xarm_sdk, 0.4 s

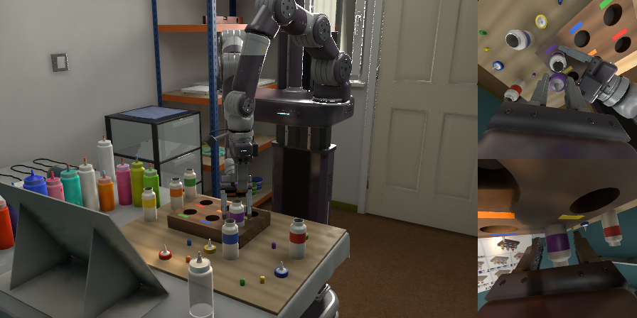R 441 83 82, 68 49 -55, -58 81 0, 60. L 435 96 178, -1 1 -100, -72 -70 0, 32. Base. Camera 1358 728 597, -78 -54 -30, -57 82 -1
right.set_servo_cartesian([440.7, 83.4, 82.4, 179.5, 56.8, -144.9])
right.set_gripper_position(547)
left.set_servo_cartesian([435.3, 96.3, 178.5, 179.8, 0.7, -45.9])
left.set_gripper_position(293)
base.move(0.0, 0.0, 0.0)

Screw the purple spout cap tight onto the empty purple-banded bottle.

right.set_servo_cartesian([441.3, 83.7, 81.9, 179.5, 56.7, -144.9])
left.set_servo_cartesian([446.4, 86.1, 163.9, 180.0, 0.3, -30.0])
left.set_gripper_position(197)
base.move(0.1, -0.1, 0.0)
